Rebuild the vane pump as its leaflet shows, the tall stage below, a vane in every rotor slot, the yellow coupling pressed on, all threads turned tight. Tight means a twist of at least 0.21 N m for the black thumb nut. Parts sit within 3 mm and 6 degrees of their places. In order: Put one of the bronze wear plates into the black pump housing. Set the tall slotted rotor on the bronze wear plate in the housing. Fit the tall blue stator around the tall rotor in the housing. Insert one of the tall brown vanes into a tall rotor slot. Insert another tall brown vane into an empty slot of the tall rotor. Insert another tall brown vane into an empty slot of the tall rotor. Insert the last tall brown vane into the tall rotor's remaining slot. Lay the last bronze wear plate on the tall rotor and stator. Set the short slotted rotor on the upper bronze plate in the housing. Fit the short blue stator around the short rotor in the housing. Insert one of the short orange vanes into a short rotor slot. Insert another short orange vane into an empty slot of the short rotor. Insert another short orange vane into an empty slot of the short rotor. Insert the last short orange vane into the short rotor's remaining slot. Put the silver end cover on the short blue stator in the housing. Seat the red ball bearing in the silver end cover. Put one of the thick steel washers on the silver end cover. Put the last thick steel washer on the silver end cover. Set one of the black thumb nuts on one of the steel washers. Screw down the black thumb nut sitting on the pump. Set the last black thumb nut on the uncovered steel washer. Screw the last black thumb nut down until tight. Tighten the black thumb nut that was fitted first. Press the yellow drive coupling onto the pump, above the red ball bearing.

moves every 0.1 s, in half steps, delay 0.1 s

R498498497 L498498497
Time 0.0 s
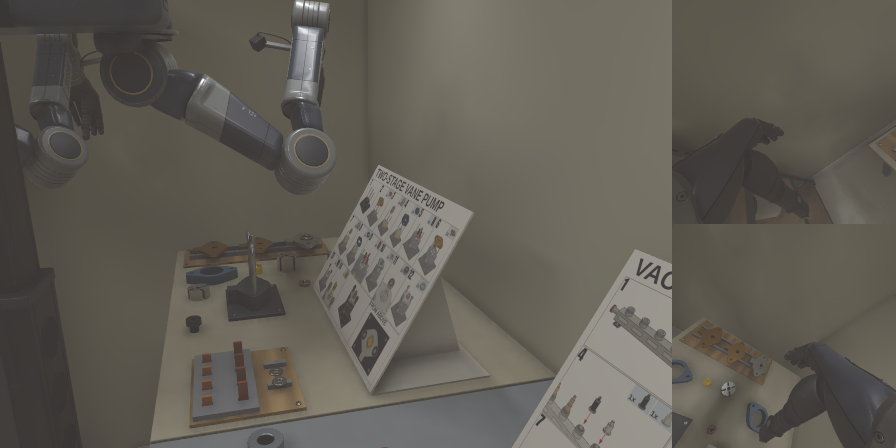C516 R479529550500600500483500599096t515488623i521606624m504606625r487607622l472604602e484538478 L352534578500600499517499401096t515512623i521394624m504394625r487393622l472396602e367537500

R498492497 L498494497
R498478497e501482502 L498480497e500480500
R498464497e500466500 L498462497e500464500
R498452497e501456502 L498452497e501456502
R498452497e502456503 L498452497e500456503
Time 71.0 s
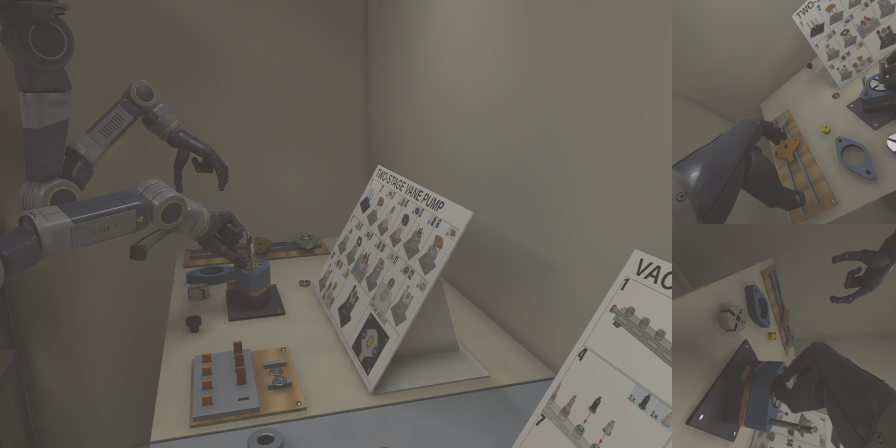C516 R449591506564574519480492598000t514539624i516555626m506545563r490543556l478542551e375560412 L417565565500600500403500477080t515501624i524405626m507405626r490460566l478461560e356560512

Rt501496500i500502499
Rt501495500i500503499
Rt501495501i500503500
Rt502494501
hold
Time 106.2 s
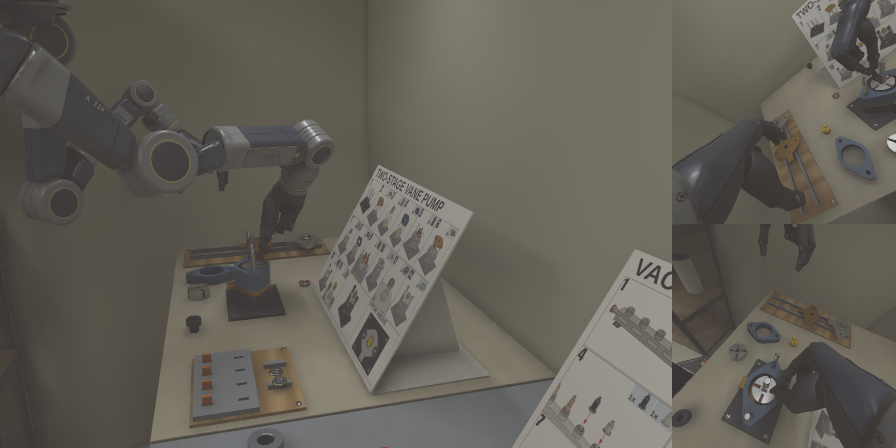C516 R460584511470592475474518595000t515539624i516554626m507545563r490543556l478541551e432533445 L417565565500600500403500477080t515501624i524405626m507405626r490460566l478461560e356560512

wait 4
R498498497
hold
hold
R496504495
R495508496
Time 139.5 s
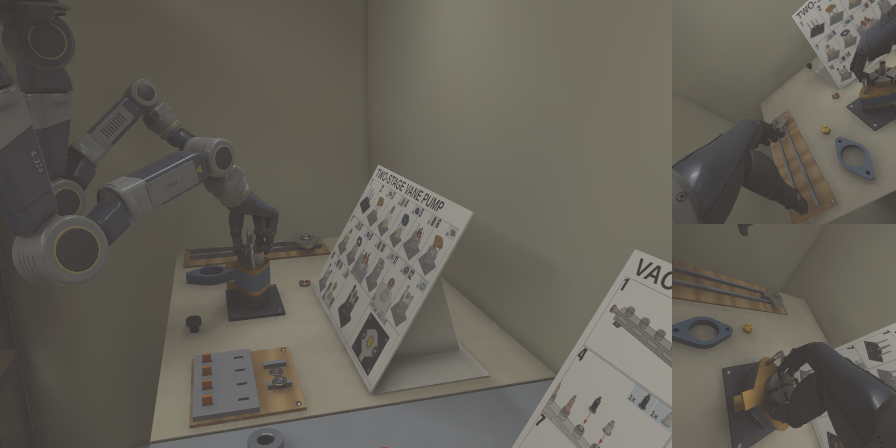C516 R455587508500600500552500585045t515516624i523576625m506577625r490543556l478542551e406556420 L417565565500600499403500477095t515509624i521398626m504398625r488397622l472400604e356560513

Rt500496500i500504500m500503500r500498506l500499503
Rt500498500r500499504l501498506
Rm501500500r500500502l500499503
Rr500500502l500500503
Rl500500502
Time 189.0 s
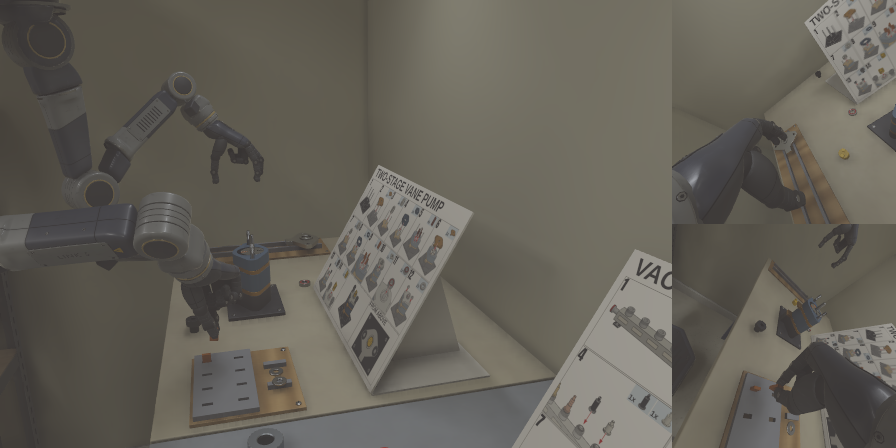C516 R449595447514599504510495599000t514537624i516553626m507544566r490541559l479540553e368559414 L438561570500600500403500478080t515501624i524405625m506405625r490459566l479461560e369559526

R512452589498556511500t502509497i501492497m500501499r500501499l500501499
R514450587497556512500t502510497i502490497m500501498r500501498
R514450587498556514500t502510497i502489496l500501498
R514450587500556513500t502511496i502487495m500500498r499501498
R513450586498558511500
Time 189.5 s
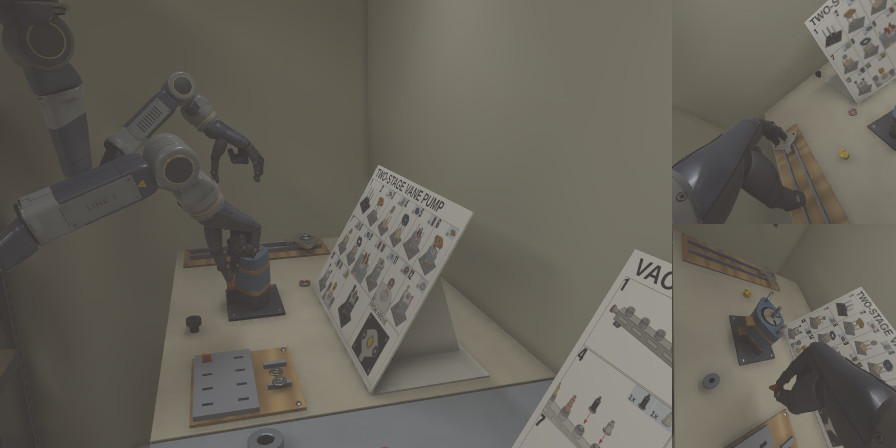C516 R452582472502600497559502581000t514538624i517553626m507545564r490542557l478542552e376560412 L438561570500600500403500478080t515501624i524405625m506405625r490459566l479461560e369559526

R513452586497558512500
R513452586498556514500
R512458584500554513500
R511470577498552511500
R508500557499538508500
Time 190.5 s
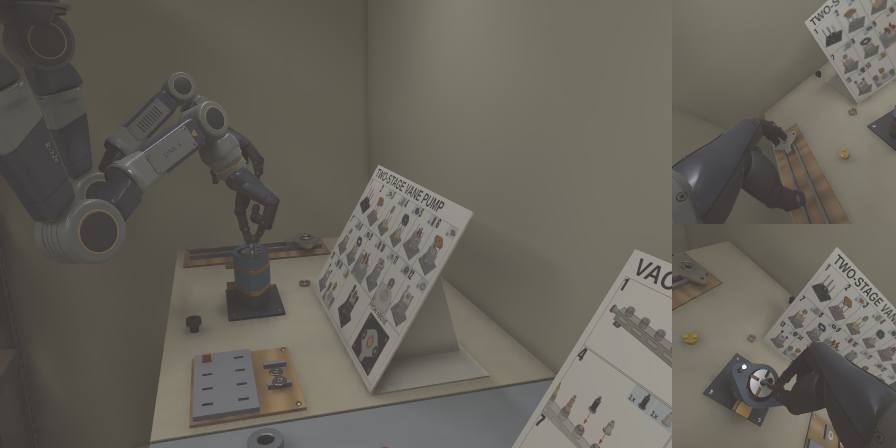C516 R457579503483599498596517525000t514537624i517553626m507545563r490543556l478542551e407554433 L438561570500600500403500478080t515501624i524405625m506405625r490459566l479461560e369559526

Rm500500503r500499502
Ri501493498r500499502
hold
hold
R500506497500502500500
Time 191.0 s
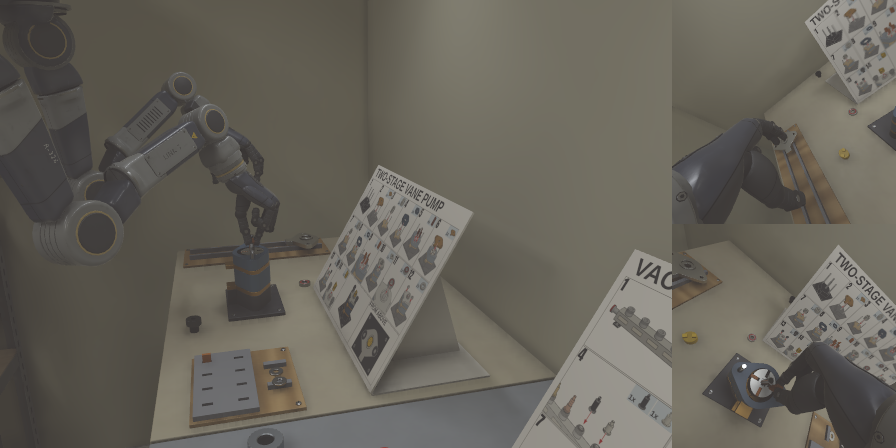C516 R457579503484599498596516525000t515537624i517553626m507545566r490542559l478541553e406554433 L438561570500600500403500478080t515501624i524405625m506405625r490459566l479461560e369559526

R503512498
R502510499
R499506498502500499500
R498504497504504489500
R495502494507506477500t502507498l501500501
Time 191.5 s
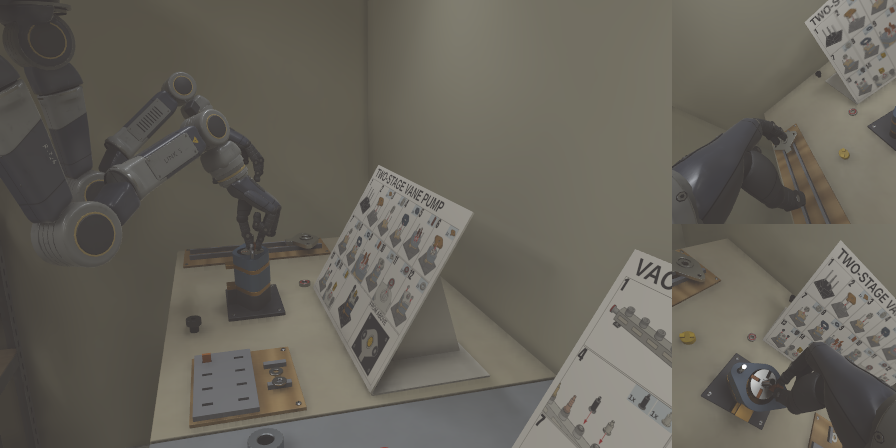C516 R458581503485599499596515524000t515537624i517553626m507545566r490542559l478541553e406554432 L438561570500600500403500478080t515501624i524405625m506405625r490459566l479461560e369559526

R494502495507506472500t502508498i501493498l501500500
R495502496505506474500t502509497i501492497m500500499r500501499
R496504498503504480500t501510497i501491497m500500498r500501498l500501498
R497500500499502488500t501509497i501492497
R494502499493502490500t501505498i501495498l500500499
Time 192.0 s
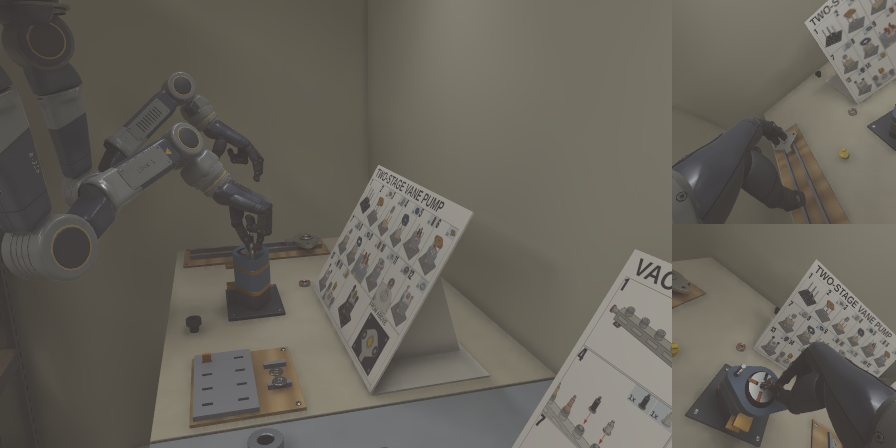C516 R457582503506600503598493519000t515538624i516553626m507545565r490542558l478541552e399557427 L438561570500600500403500478080t515501624i524405625m506405625r490459566l479461560e369559526

R493504500490502490500m500500501r500500501l501499501
hold
Rm500499502
hold
hold
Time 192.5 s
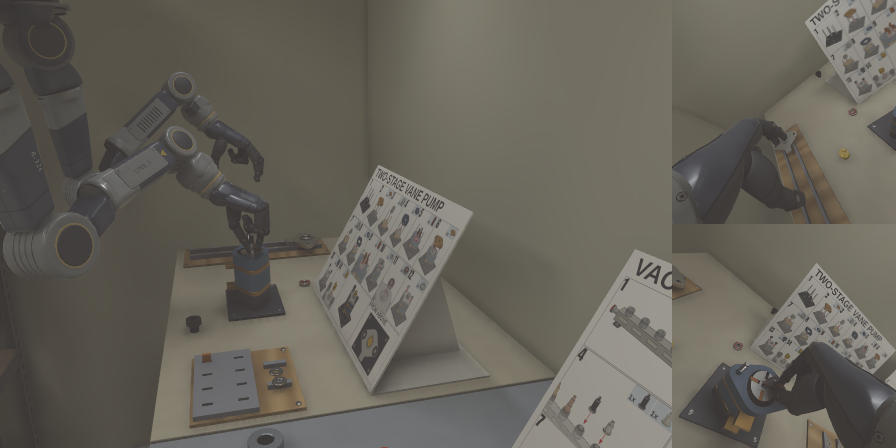C516 R457582503511599498598489519000t515537624i517553626m507544566r490542559l479541553e399557428 L438561570500600500403500478080t515501624i524405625m506405625r490459566l479461560e369559526

R495500504491498502500
R493500508484494505500
R495500506
Rt501504499i500495498l500500501
Rt500501500i500498500
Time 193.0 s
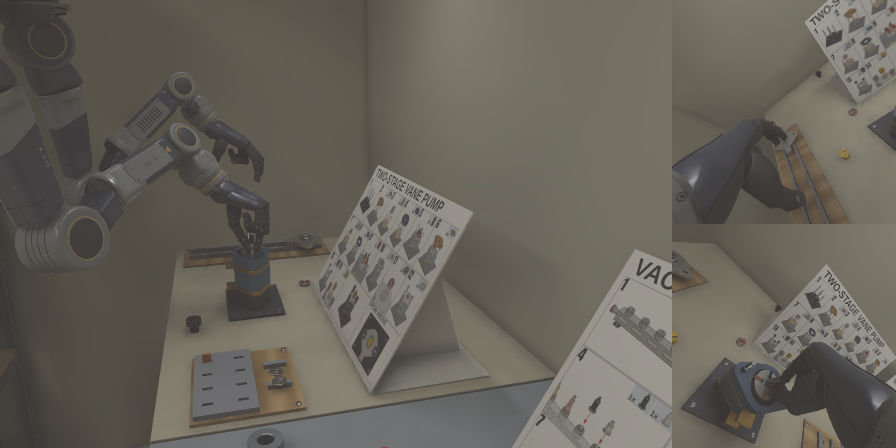C516 R456583504509599491597493522000t515537624i517553626m507544566r490542559l479541553e401556431 L438561570500600500403500478080t515501624i524405625m506405625r490459566l479461560e369559526

Rt500499500i500501500l500500499
Rt500498500i500502500l500500499
Rt500497500i500503499
Rt500497500i499505500
Ri500504499
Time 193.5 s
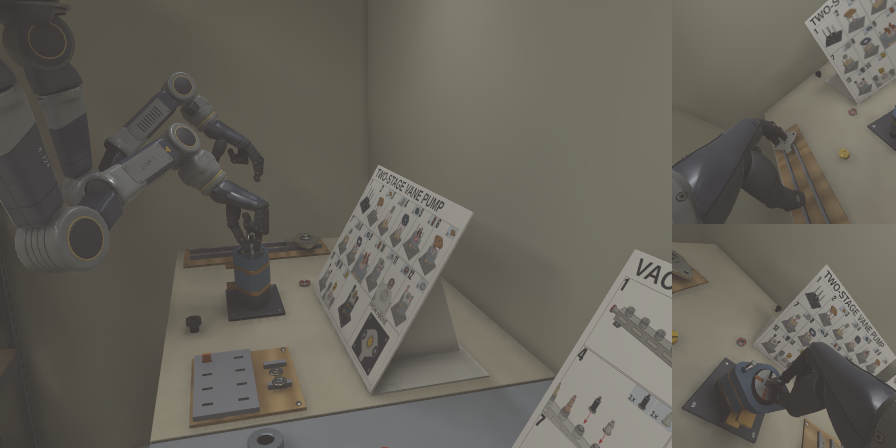C516 R456583504509599491597493522000t514534624i516555626m507544566r490542559l478541553e401556431 L438561570500600500403500478080t515501624i524405625m506405625r490459566l479461560e369559526

Rt501500500i500505500m500500502r500499503l500500502
Ri500503500m500498504r500499504
Rm500498504r500499504l501499505
Rm500499503r500498503
Rm500500502r500499503l501499504
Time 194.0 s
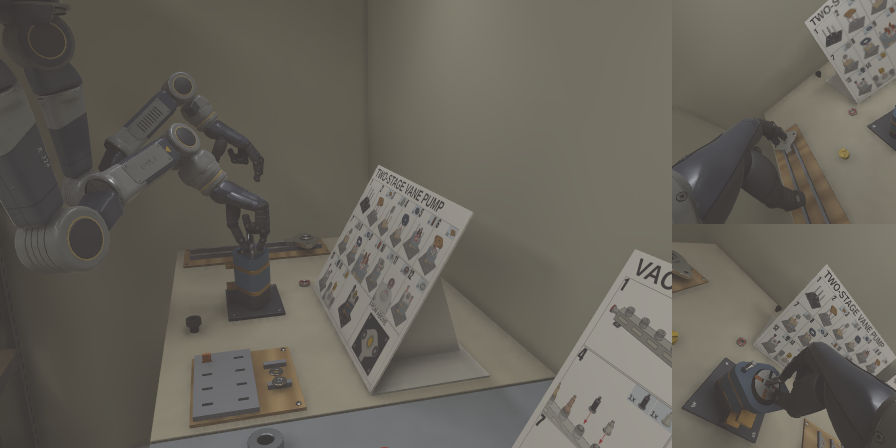C516 R456583504509599491597493522002t515534624i516560626m507542571r490541563l479540556e401556431 L438561570500600500403500478080t515501624i524405625m506405625r490459566l479461560e369559526

Rr500500502l500500502
R499490498m499501502r500500502
R499452498r500500501l500500501
R498420494498498501500
R499442478500486503500m500501501
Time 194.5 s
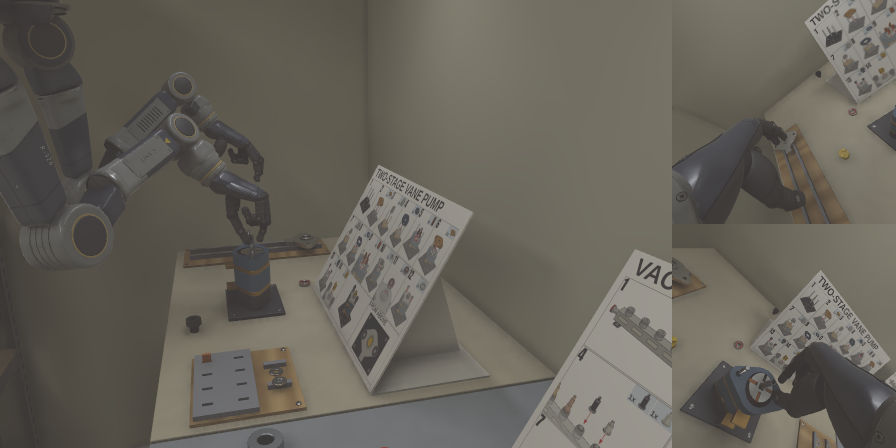C516 R456575504509599491597493522003t515534624i516560626m506543573r490540566l479539559e402555432 L438561570500600500403500478080t515501624i524405625m506405625r490459566l479461560e369559526

R502484460501472502500t500499500i499501500
R503520435502454503500
R502538418502440506500
R500544412504436505500
R498544411504434505500
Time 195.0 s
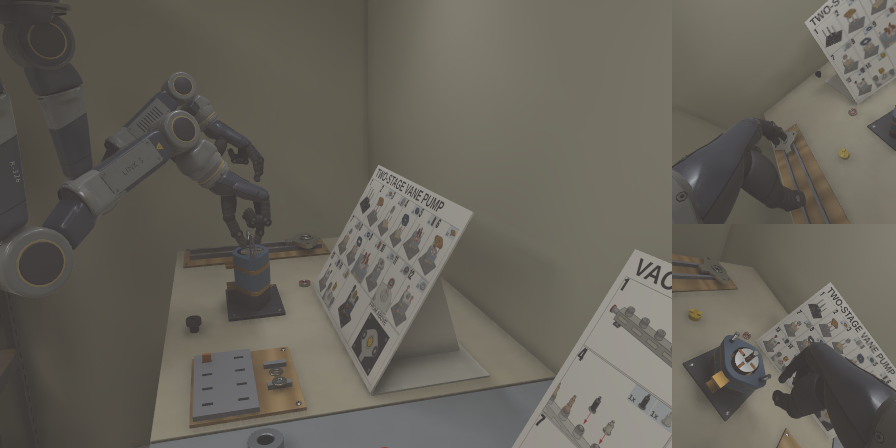C516 R457577489508600496581496558004t515533624i515561626m506544574r490540566l479539560e394559420 L438561570500600500403500478080t515501624i524405625m506405625r490459566l479461560e369559526

R492544410502434503500
R484544409502434503500
R475544408502434503500
R470542407502434503500
R464542410504434505500
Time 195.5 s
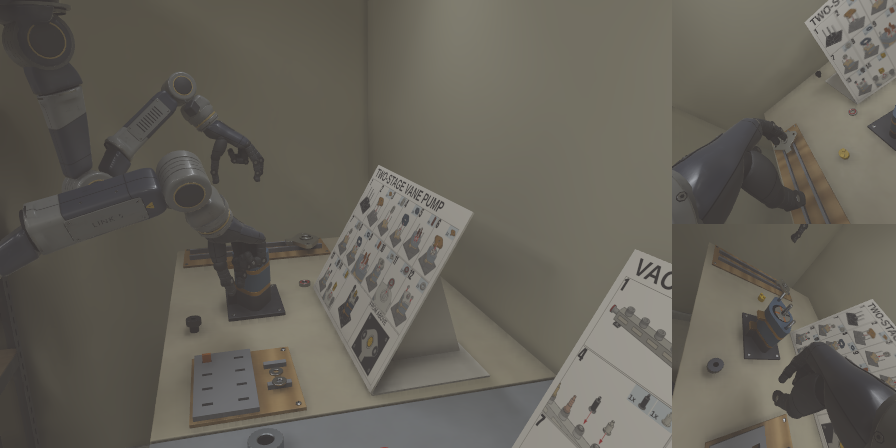C516 R453589464505600502532496595004t515533624i515561626m506544574r490540566l479539560e376560413 L438561570500600500403500478080t515501624i524405625m506405625r490459566l479461560e369559526

R462544414504438505500
R466554425501446504500
R472562441501456504500
R483540465500474503500
hold
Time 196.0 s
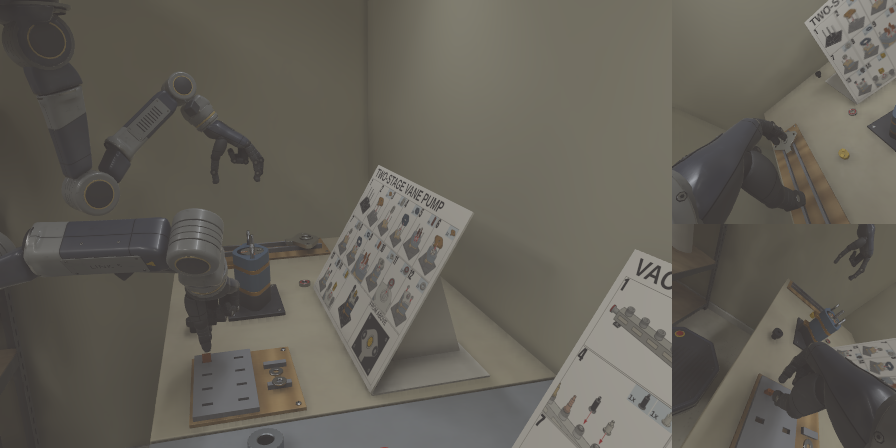C516 R444603444499600507484493598004t515533624i515561626m506544574r490540566l479539560e377560415 L438561570500600500403500478080t515501624i524405625m506405625r490459566l479461560e369559526

hold
hold
R497500500
hold
hold
hold
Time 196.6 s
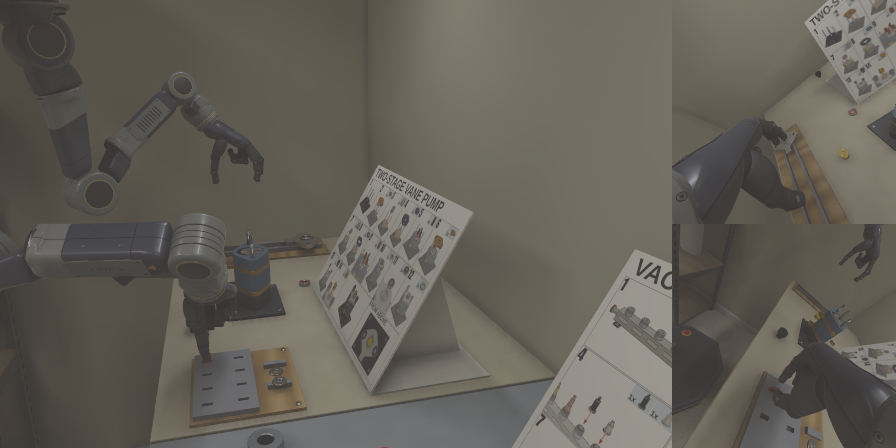C516 R444604444499600506483494598004t515533624i515561626m506544574r490540566l479539560e378560415 L438561570500600500403500478080t515501624i524405625m506405625r490459566l479461560e369559526

R500512500
R498522501
R497520500
R499514498
R499506498
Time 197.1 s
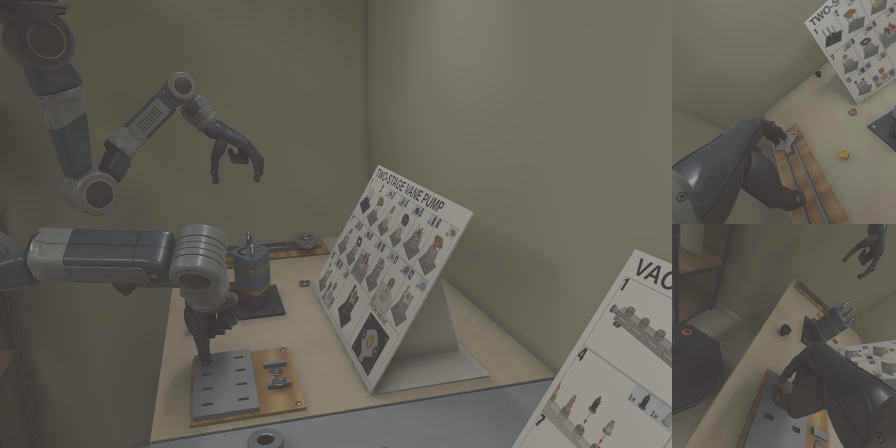C516 R444608444499600506482494598004t515533624i515561626m506544574r490540566l479539560e378560415 L438561570500600500403500478080t515501624i524405625m506405625r490459566l479461560e369559526

hold
Rt500503501i501495500
Rt500504500i501494500
Rt500505500i501494500
Rt500506500i501494500
Rt500505500i501495500
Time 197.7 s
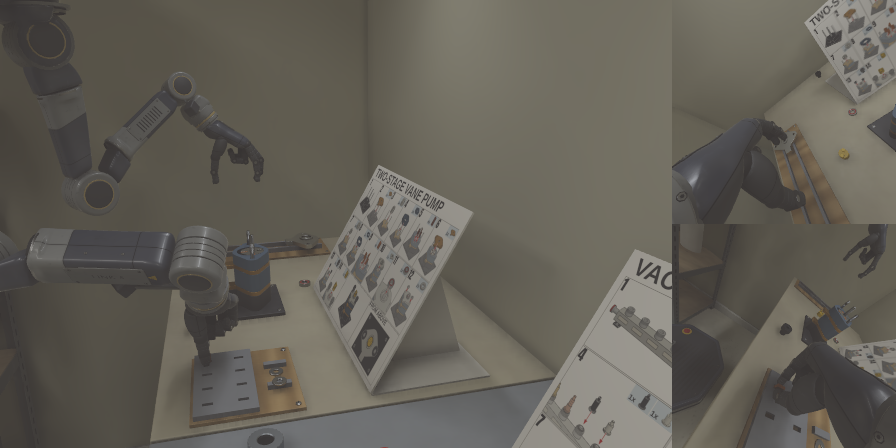C516 R444608444499600506483494598000t515536624i516556626m506544574r490540566l479539560e378560415 L438561570500600500403500478080t515501624i524405625m506405625r490459566l479461560e369559526

Rt500502499i500497499
Rt501506497i501493497m500500499r500500499l500500499
Rt501510496i501490496m500500497r500500497l500500497
R499502498t501513496i501490496l501500497
Rm500500497r500500497
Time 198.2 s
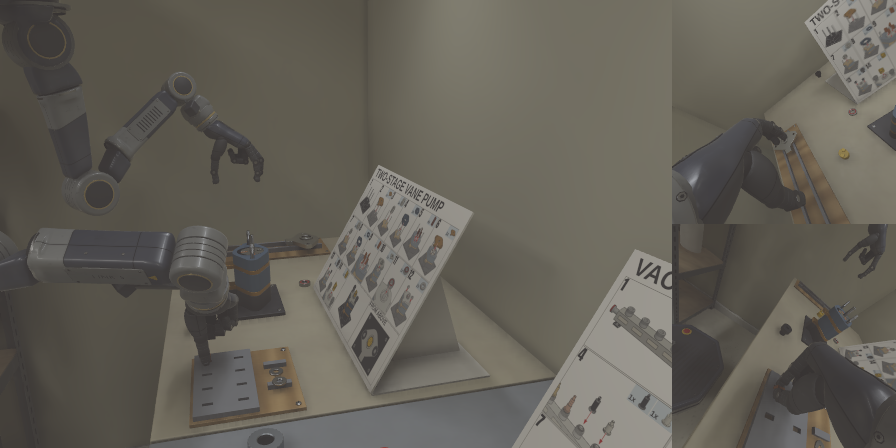C516 R444608444499600506482494598000t515536625i517552626m506544573r490540565l478539559e378560415 L438561570500600500403500478080t515501624i524405625m506405625r490459566l479461560e369559526

Rt501513496m500500497r500500497l501501498
Rm500500497l501500498
Rm500500497r500500497l500500498
R499498498i501492497m500500497r500500497l500500498
R498482497
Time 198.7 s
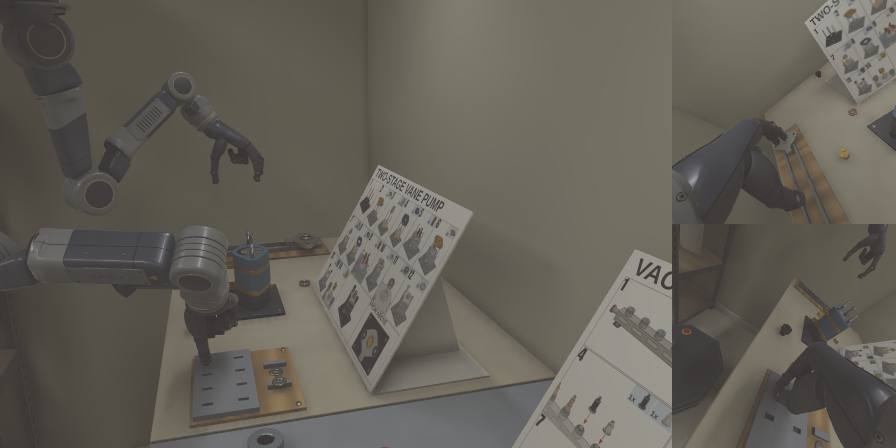C516 R444608444499600506482494598000t515536625i517551625m506544568r490540561l479540555e378560415 L438561570500600500403500478080t515501624i524405625m506405625r490459566l479461560e369559526

R500462500m500500497r500501498l500501498
R505444519498500501500
R509434541495498504500
R514440565492498506500m500501498r500501499l500501499
R519450581489498508500
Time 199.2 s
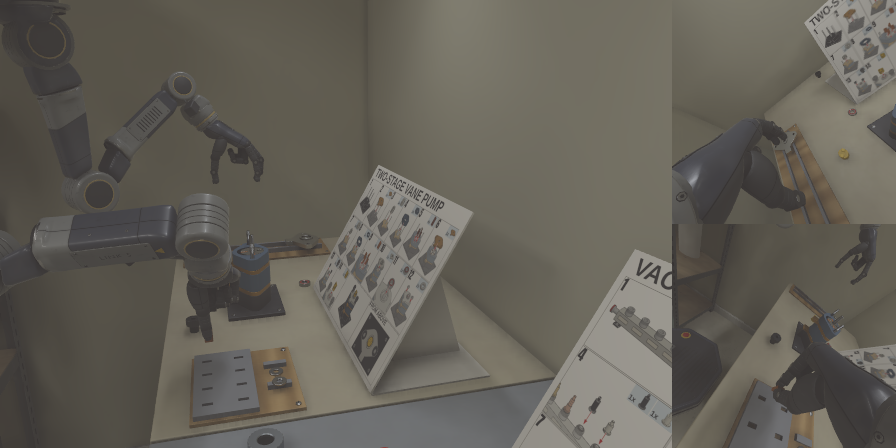C516 R445596448498600504482495598000t515536625i517551625m506544564r490541558l479541552e381560415 L438561569500600500403500478080t515501624i524405625m506405625r490459566l479461560e369559526

R520456588489496508500
R520456588490496507500t502513496r499501499l500501499
R520456588490498507500
R520456588490498507500
R518456587492498509500
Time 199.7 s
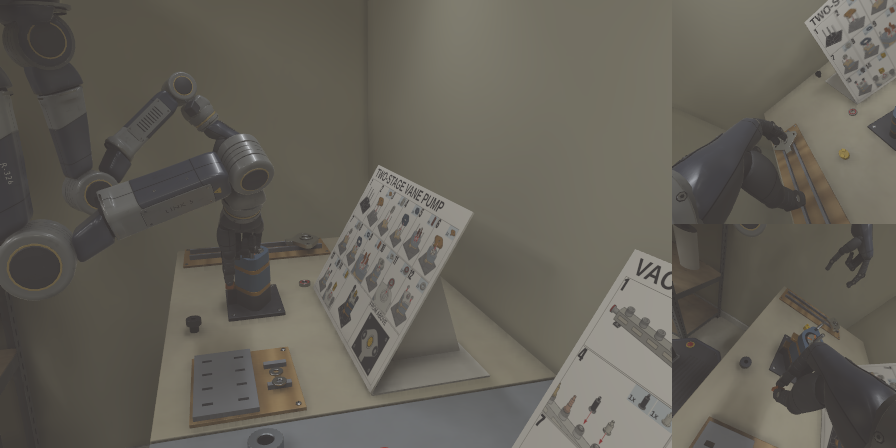C516 R451584472490599493479505598000t515536625i517551625m506545563r490542556l478542551e401558419 L438561570500600500403500478080t515501624i524405625m506405625r490459566l479461560e369559526

R518456587492498509500
R520456588490498507500
R520456588490498507500
R519464584490498507500
R517476578492498506500
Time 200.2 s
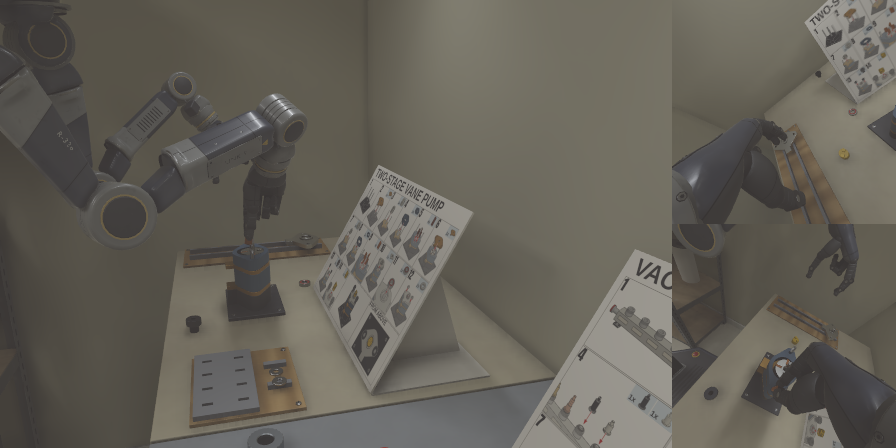C516 R457571499481596481476514596000t515536625i517551625m506545563r490542556l478542551e425542438 L438561570500600500403500478080t515501624i524405625m506405625r490459566l479461560e369559526

R511504554495498504500
R506532531497500502500
R501548512
R500548500
R499530496
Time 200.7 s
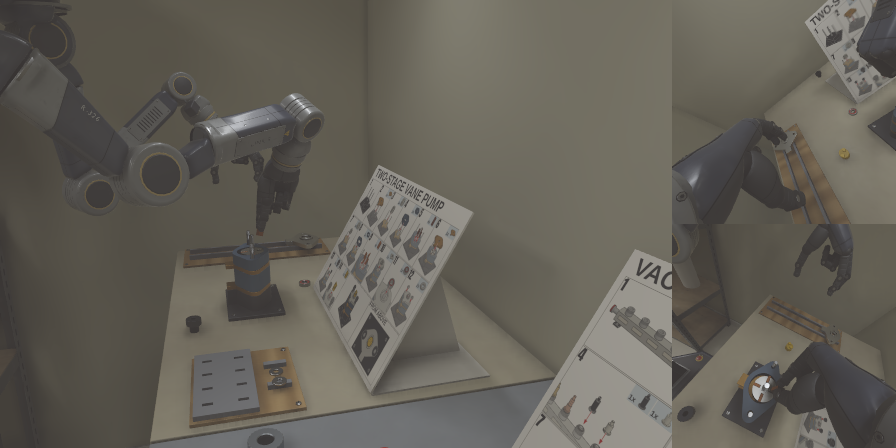C516 R460575511478595476474518595000t515536625i517551625m506545563r490542556l478542551e428536445 L438561570500600500403500478080t515501624i524405625m506405625r490459566l479461560e369559526

hold
R498500497
hold
Rt503514495i501493497r500501499
hold
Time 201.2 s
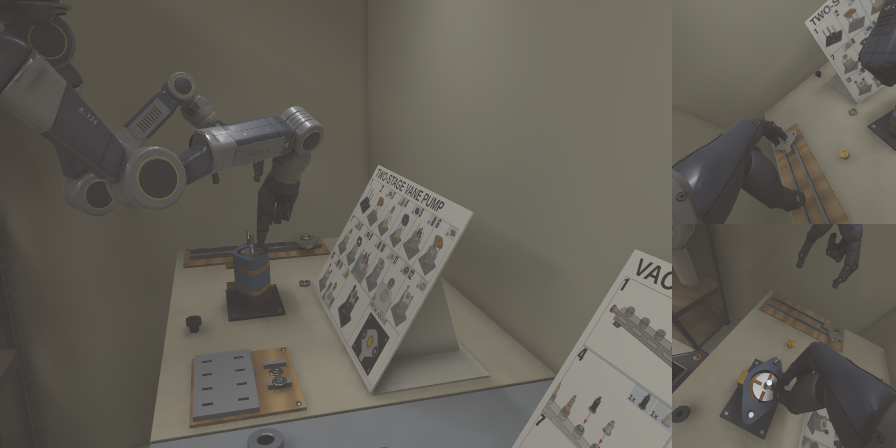C516 R460579510478595477475517595000t515536625i517551625m506545563r490542556l478542551e428537444 L438561570500600500403500478080t515501624i524405625m506405625r490459566l479461560e369559526

hold
hold
R497504500
R496508501502498499500
R496508498
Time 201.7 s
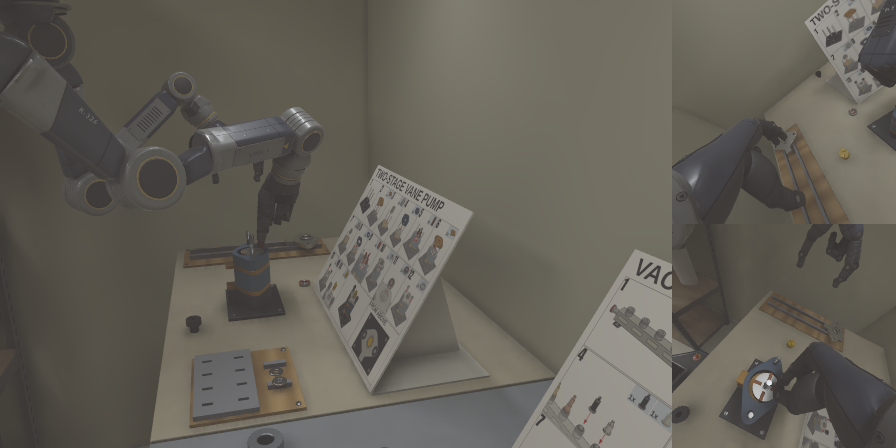C516 R459580511478595477475517595000t515536625i517551625m506545563r490543556l478542551e427537444 L438561570500600500403500478080t515501624i524405625m506405625r490459566l479461560e369559526

R498508497
R499504496510504503500
R501500494522506506500
R501498494528508507500
R502498496528508507500
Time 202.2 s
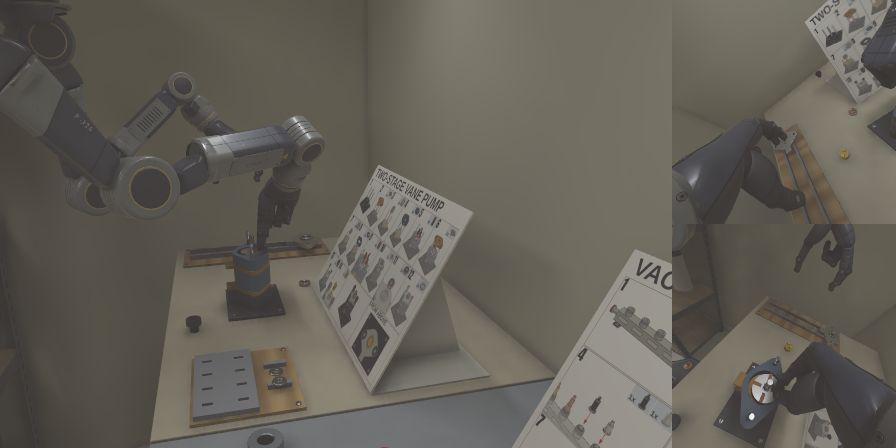C516 R460581511475596488476506597000t516536624i517551625m506545563r490543556l478542551e426540442 L438561570500600500403500478080t515501624i524405625m506405625r490459566l479461560e369559526

R499498496518506501500
R498500497511502494500
R496502495512500486500
R495504494514502482500
R494502495509502488500
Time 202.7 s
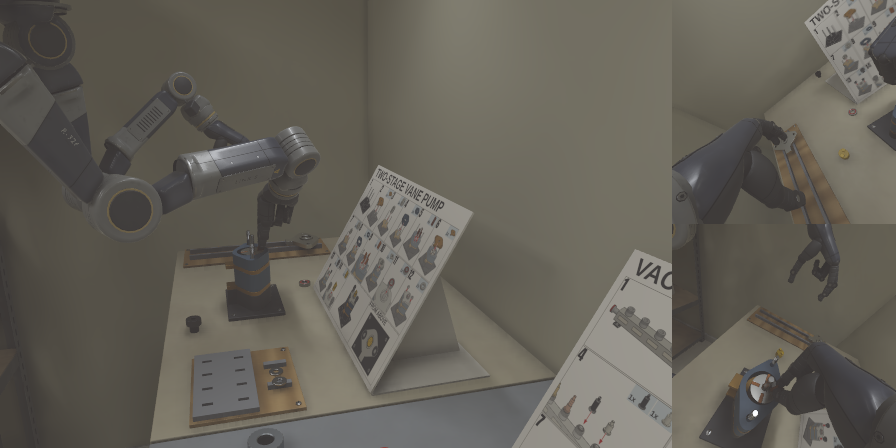C516 R460582510480598505480491598000t516536624i517551625m506545563r490543556l478542551e421546437 L438561570500600500403500478080t515501624i524405625m506405625r490459566l479461560e369559526

hold
R500500500
hold
hold
hold
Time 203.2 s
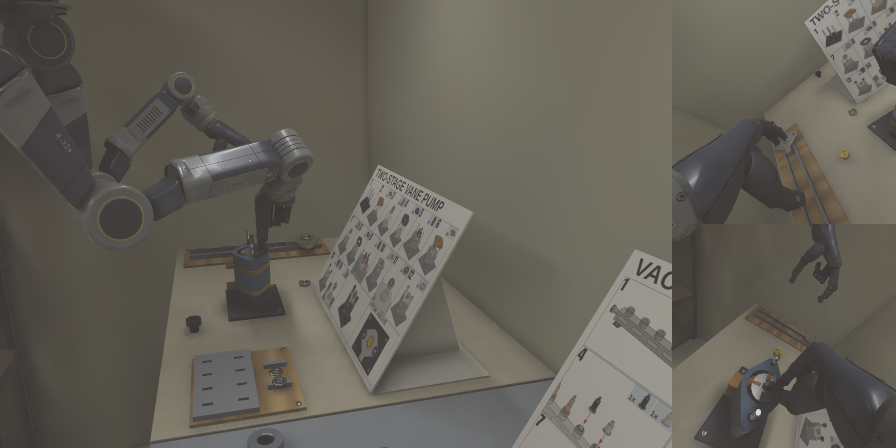C516 R460582510483598507480490597000t516536624i517551625m506545563r490543556l478542551e418548435 L438561570500600500403500478080t515501624i524405625m506405625r490459566l479461560e369559526

R496500498502500489500
R492502496501498482500
R489502496498498484500
R492500496496500488500
R495500496
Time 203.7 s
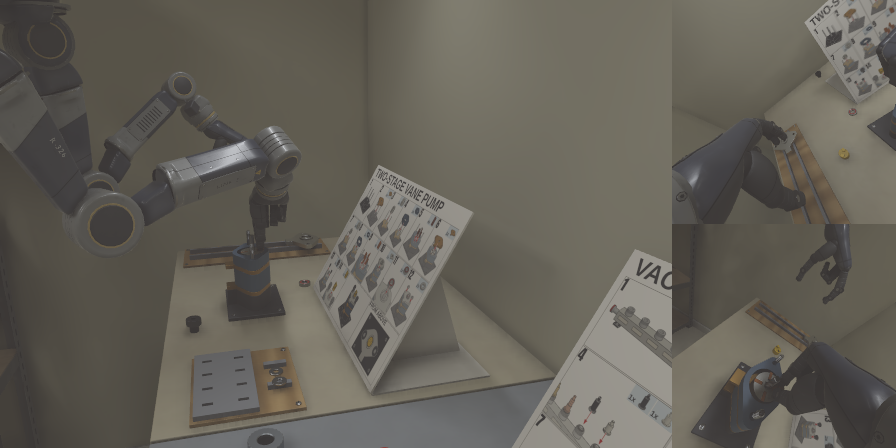C516 R459582510494600506478493597000t516536624i517551625m506545563r490543556l478542551e415550433 L438561570500600500403500478080t515501624i524405625m506405625r490459566l479461560e369559526

Rt501511496i501495498
Rt500504499i500499500
Rt500499500i500501500
Rt500498500i499502500
Rt500497500i499503501
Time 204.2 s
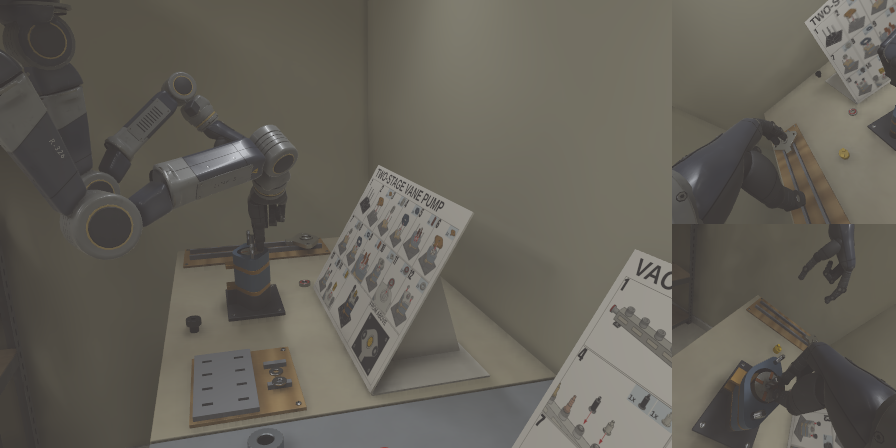C516 R459583510495600505478494597000t516535625i517552626m506545563r490543556l478542551e414551433 L438561570500600500403500478080t515501624i524405625m506405625r490459566l479461560e369559526

Rt500497500i499505501
Rt500494500i498512500m500499505r500498504l501498503
Rt500497500i499509500m500499506r500499503l501497504
Rt500501500i500505499m500500506r500498507l500499504
Rt500505500m500500504r500499504l500499502
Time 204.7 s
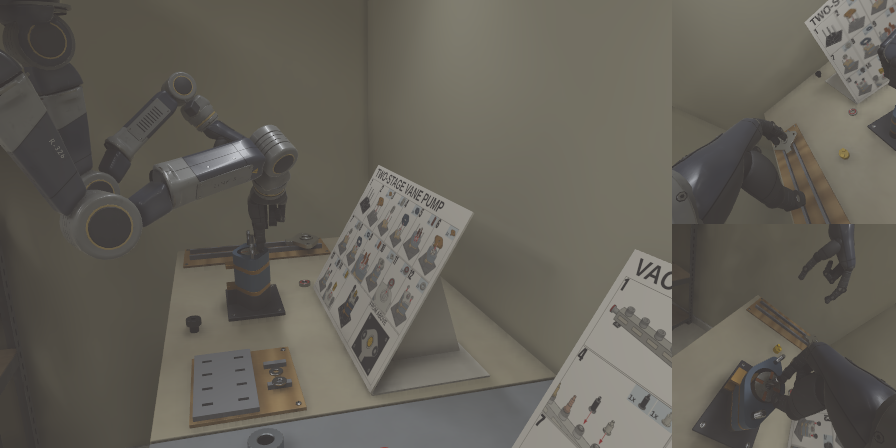C516 R458583510495600505478494597008t515529625i516560626m506544568r490541559l479540554e414551433 L438561570500600500403500478080t515501624i524405625m506405625r490459566l479461560e369559526

Rm500501503l500500502
Rm500500502r500500502
Rm500500502r500500502l500500502
Rm500500502r500500502
Rm500500502r500500502l500500502
R499492498r500500502
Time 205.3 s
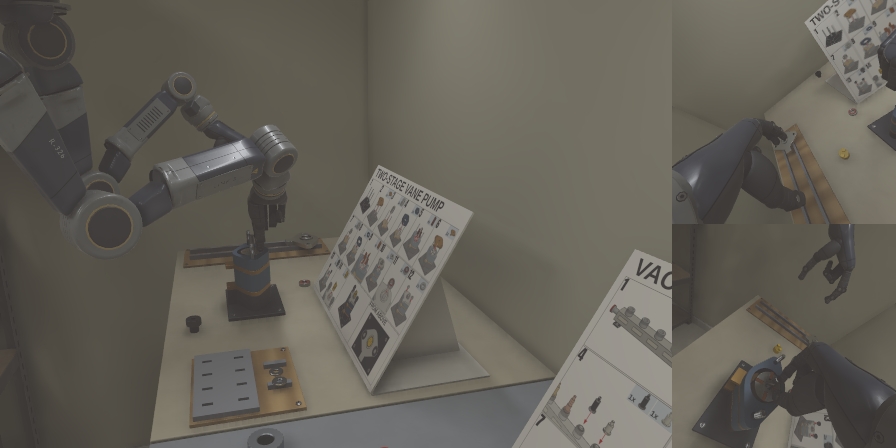C516 R458583510495600505478494597004t515534625i516560626m506544573r490540564l478540557e414551433 L438561570500600500403500478080t515501624i524405625m506405625r490459566l479461560e369559526

R499454498i500499500m500499501l501500501
R496420498t499498500i499501500l501500501
R493432498498512501500
R489462498497524502500t500497500i500503500l500499501
R487482500497530500500t500497500i499504500
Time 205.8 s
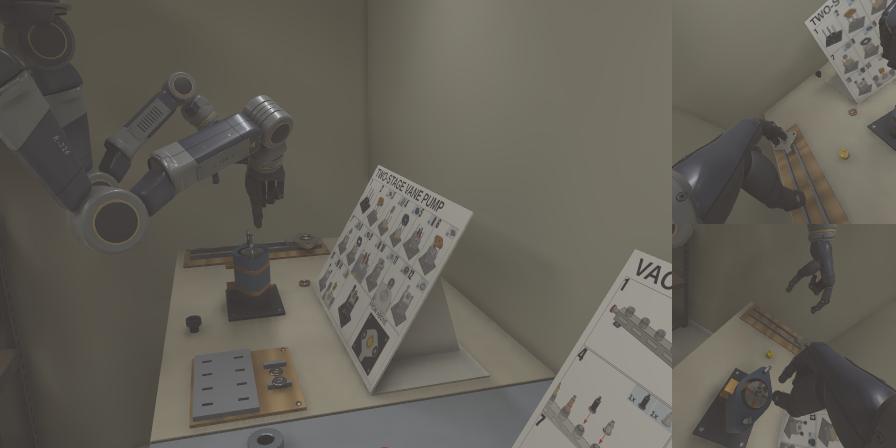C516 R458570510495600505485494599005t515532625i515561626m506543574r490540566l479540559e416549434 L438561570500600500403500478080t515501624i524405625m506405625r490459566l479461560e369559526

R487494500497534500500
R487498500497536502500t500496500i499505500
R486498501497536502500i500503500
R486498501497536500500t500494500i500505500
R484498499496538501500t500497500i500502500
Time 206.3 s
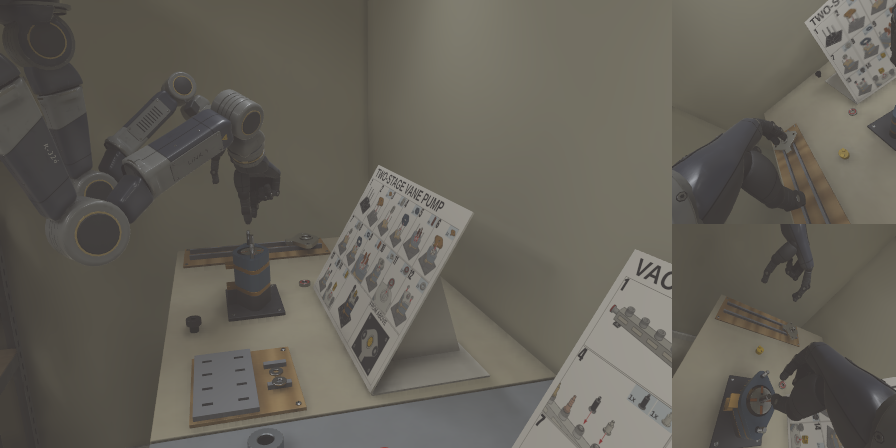C516 R454568510496600503518497598013t515527625i515566626m506543574r490540566l478539560e409553432 L438561570500600500403500478080t515501624i524405625m506405625r490459566l479461560e369559526

R482498499496548501500t500493500i500508500
R477498500496558501500t500498500i500502500
R477498500494564502500t500491500i500510500
R477498503494564502500t501498500i500502500
R477498503493562500500t501490500i500509500
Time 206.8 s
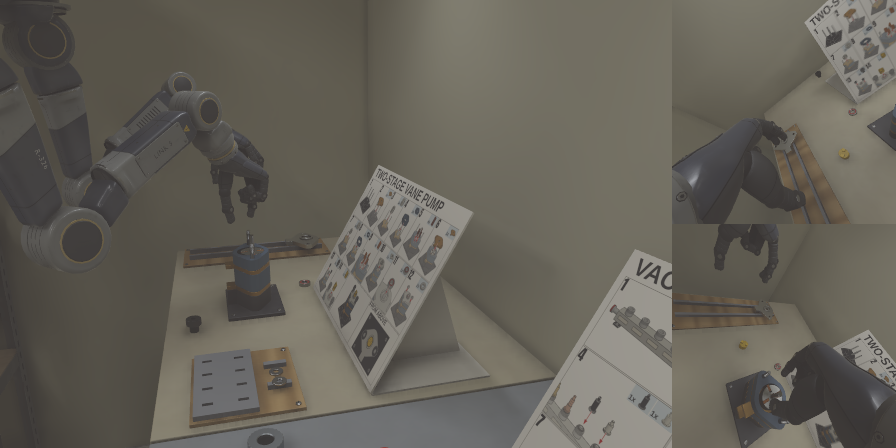C516 R449568511495600501569503572027t515518625i515576626m506543574r490540566l478539560e401556432 L438561570500600500403500478080t515501624i524405625m506405625r490459566l479461560e369559526

R477498500493564500500t500498500i500501500
R478504501494564502500t500490500i500509500
R480516500494560502500t500498500i500502500
R484548499496540501500t500491500i500509500
R492572499498520501500
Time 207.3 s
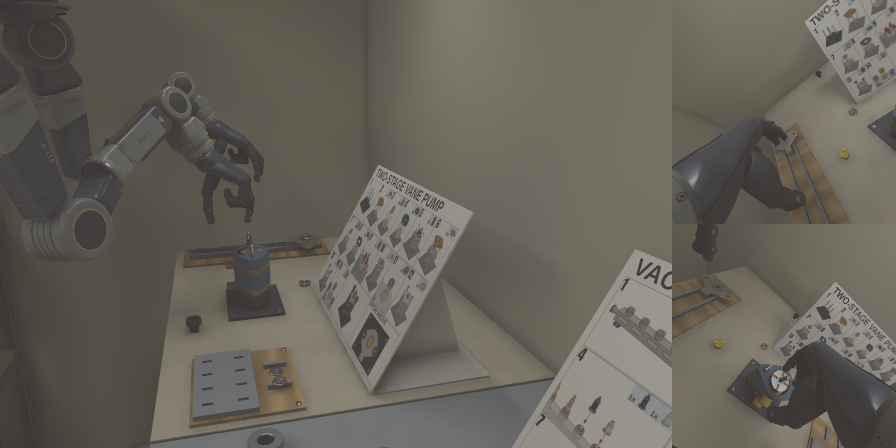C516 R444571511494600498596506528037t515511625i515583626m506543574r490540566l478539560e400554438 L438561570500600500403500478080t515501624i524405625m506405625r490459566l479461560e369559526

R496552495500508500500
R499516496
R499500498
hold
hold
R499504498
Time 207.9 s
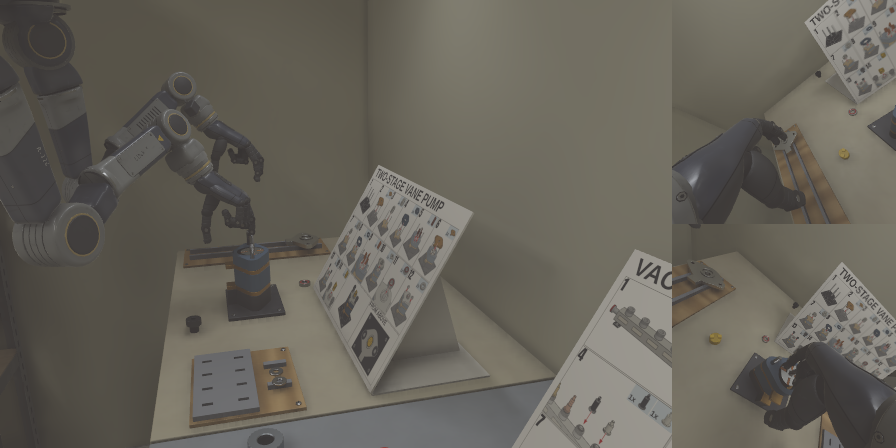C516 R443580511493600498597507523046t515505625i515589626m506543574r490540566l478539560e398555436 L438561570500600500403500478080t515501624i524405625m506405625r490459566l479461560e369559526

R499510498
R499512496
R499510496
R499508498
R499506498
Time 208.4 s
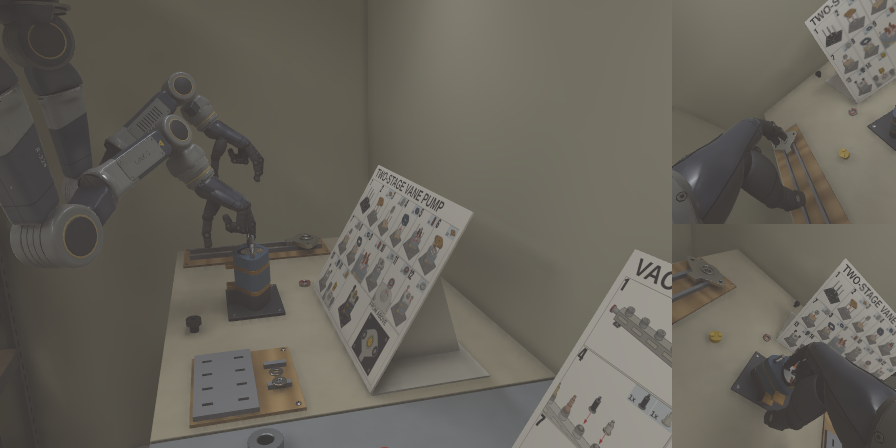C516 R443583511493600498597507523046t515505625i515588626m506543574r490540566l478539560e397556435 L438561570500600500403500478080t515501624i524405625m506405625r490459566l479461560e369559526

R499504496
R500502493i500502499
R501502492
R500502490
R500502490i499502500
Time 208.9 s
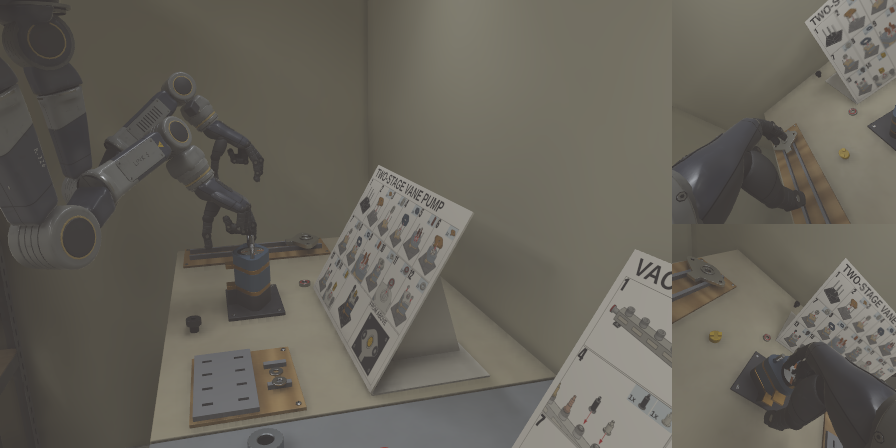C516 R444583511494600499597506523046t515505625i516589625m506543574r490540566l478539560e397556434 L438561570500600500403500478080t515501624i524405625m506405625r490459566l479461560e369559526

R500500490
R501498492
R500496493
R499488496
R500478500
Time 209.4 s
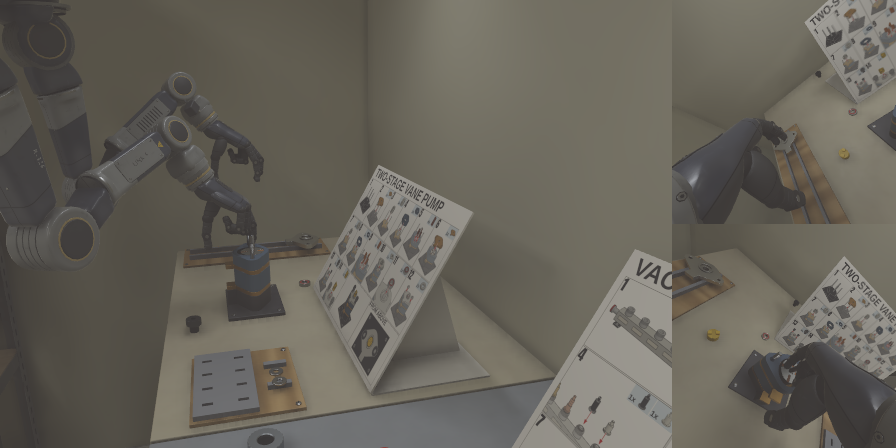C516 R444582509493600498597507523047t515505625i515590625m506543574r490540566l478539560e397556434 L438561570500600500403500478080t515501624i524405625m506405625r490459566l479461560e369559526

R497470502
R495468504i500499500
R497466502
R498468501
R497480500
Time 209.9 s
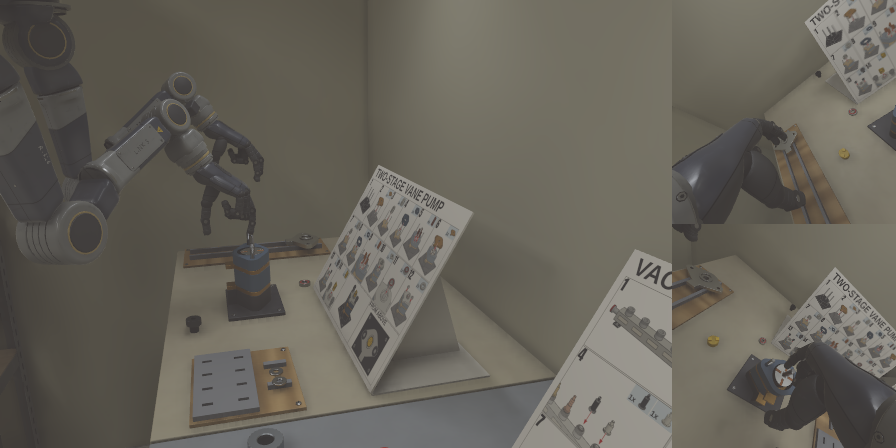C516 R444574510494600498597507523047t515505625i515589625m506543574r490540566l478539560e398555437 L438561570500600500403500478080t515501624i524405625m506405625r490459566l479461560e369559526

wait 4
Li499500500
Lt500502500i499497500m500498500r499500503l500501501
Lt500506500i498493500m499494500r499499525l501503513
Lt500509499i498491499m498491500r496474551l499491538
Lt500509499i498493499m498491500r497445550l494460546
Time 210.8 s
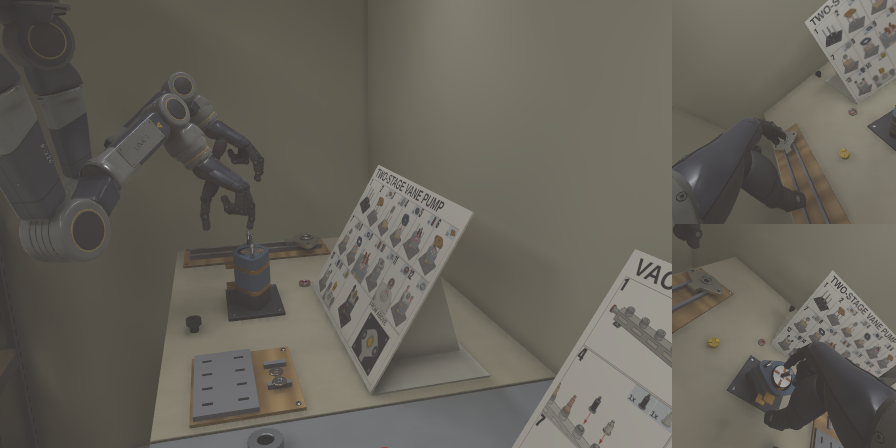C516 R443573511493600498597507523047t515505625i515589625m506543574r490540566l478539560e399555438 L438561570500600500403500478086t515504624i523401625m506403625r490461573l479463563e369559526

Lm499494500r498443529l491439529
Lr501460506l494449506
Lr501481498l499472493
Ll500488494
R499492498 L513514507503500500500t500499501i500499500l500495497
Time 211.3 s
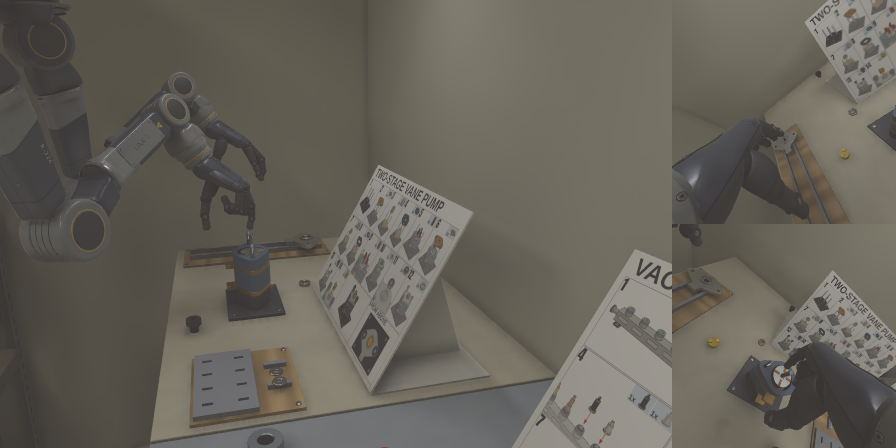C516 R443573510493600498597507523047t515505625i515589625m506543574r490540566l478539560e399555438 L438561570500600500403500478096t515513623i521396625m504394625r488397623l472401605e369559526

R500482497 L541544527
R506472475 L559564541503500500500t500496501i500502501m500501500r500501500l500498499
R520466437 L564570544504502499500t500499501i500501500l500498499
R529464410502500499500 L564570541506502501500t500499501m500502500r500502500
R529464400500500497500 L564568541506500501500r500501500
